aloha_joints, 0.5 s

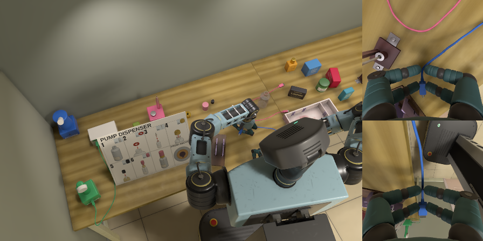R joints 73 47 -126 121 61 -31 -112, 263 -72 56, -10 46 -88, -97 -23 0, 3, tips 19 -10 109, 19 10 109, -19 13 111, -19 -13 111. L joints 64 -4 -101 55 -109 66 -68, 465 -58 37, 3 -3 -100, -68 -74 0, 4, tips 19 10 109, 19 -10 109, -19 -12 111, -19 12 111. Torso joints 813. Base. Camera -180 310 1472, 46 -4 -89, -16 -99 -3
[1.112, -0.069, -1.755, 0.957, -1.902, 1.158, -1.178, 0.03, 0.019, 0.010, 0.109, 0.019, -0.010, 0.109, -0.019, -0.012, 0.111, -0.019, 0.012, 0.111, 1.281, 0.819, -2.201, 2.113, 1.072, -0.547, -1.949, 0.03, 0.019, -0.010, 0.109, 0.019, 0.010, 0.109, -0.019, 0.013, 0.111, -0.019, -0.013, 0.111, 0.813, 0.000, 0.000, 0.000]

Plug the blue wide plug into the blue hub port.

[1.122, -0.062, -1.750, 0.980, -1.902, 1.173, -1.140, 0.03, 0.019, 0.009, 0.109, 0.019, -0.010, 0.109, -0.019, -0.004, 0.105, -0.019, 0.003, 0.105, 1.294, 0.840, -2.204, 2.119, 1.095, -0.535, -1.964, 0.03, 0.019, -0.010, 0.109, 0.019, 0.010, 0.109, -0.019, -0.011, 0.085, -0.019, 0.011, 0.085, 0.813, 0.000, 0.000, 0.000]
